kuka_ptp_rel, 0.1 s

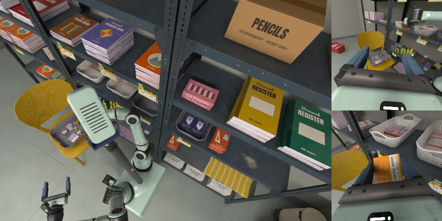R joints -15 5 19 92 86 -82 87, 434 -255 1058, 62 -70 -36, -72 -69 8, 75. L joints 11 -44 -25 124 59 76 73, 177 262 1058, 72 -68 -11, -69 -72 -9, 94. Torso joints 121. Camera -337 142 2088, 20 -49 -85, -87 -49 8

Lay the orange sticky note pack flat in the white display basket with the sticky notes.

R: PTP_REL {A1 -0.26, A2 -1.69, A3 0.23, A4 0.13, A5 -0.21, A6 -2.55, A7 0.07}
R: GRIP(64.7)
